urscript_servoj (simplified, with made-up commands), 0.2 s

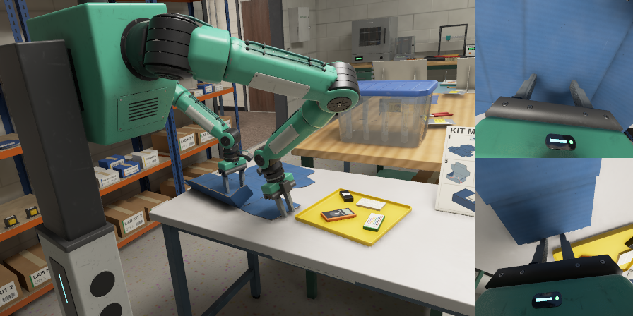R joints 69 35 -122 99 50 -65 5, 477 -236 17, 11 -24 -96, 97 -17 16, 26. L joints 73 14 -123 78 78 -51 -26, 548 68 15, 0 1 -100, -99 16 0, 70. Torso joints 824. Base. Camera -438 -880 590, 70 65 -31, 66 -75 -9
right: servoj([1.2078, 0.6039, -2.1278, 1.7252, 0.8808, -1.1410, 0.0957])
right: rq_move(196)
left: servoj([1.2799, 0.2514, -2.1536, 1.3622, 1.3682, -0.8919, -0.4565])
left: rq_move(92)
set_torso([0.824])
set_base([0.000, 0.000, 0.0000])

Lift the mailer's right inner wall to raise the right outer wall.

right: servoj([1.1984, 0.6383, -2.0904, 1.7283, 0.9246, -1.0783, 0.0972])
right: rq_move(195)
left: servoj([1.2657, 0.2451, -2.1565, 1.3453, 1.3594, -0.8768, -0.4553])
left: rq_move(93)
set_torso([0.823])
set_base([0.000, 0.000, -0.0001])
